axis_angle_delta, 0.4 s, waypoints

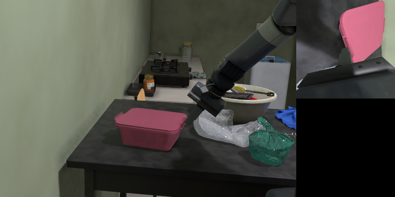R 468 358 837, 18 51 -84, 19 82 54, 0. Camera -689 404 1206, 96 8 -25, 9 -100 4

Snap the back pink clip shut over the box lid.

position: -0.1 0.7 1.9; rotation: -0.26 -0.52 0.81 8.1; gripper: 0.1
